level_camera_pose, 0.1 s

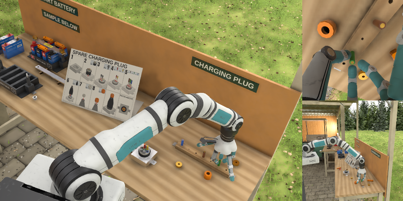R 377 1145 949, 0 100 0, 84 0 54, 21, tips 0 -18 146, 112 -37 130, 11 15 146, -11 14 146, -112 -36 130. Base. Camera 1207, 3 65 76, 100 -5 0
R594786487500600500584500554021t500500500i500500500m500500500r500500500l500500500 B500500500

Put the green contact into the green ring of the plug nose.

R594786487500600500584500554019t500501500m499499500r501499500l499500499
